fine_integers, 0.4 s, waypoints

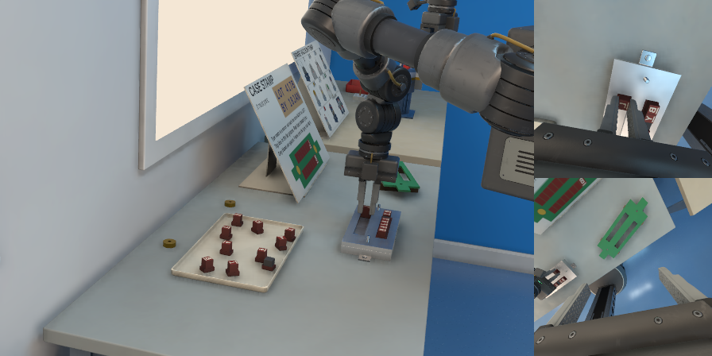R 465 -341 333, 0 0 -100, 0 -100 0, 110. L 427 -4 43, 0 0 -100, -93 -37 0, 15. Camera -222 1287 561, 55 -77 -31, -80 -60 7
46536,-34114,33271,-31415,9,-4,11000,42743,-357,4260,26042,-17563,9,1507

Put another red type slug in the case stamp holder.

46577,-34157,33243,-31413,10,3,11000,42780,-462,3953,26034,-17566,11,1006
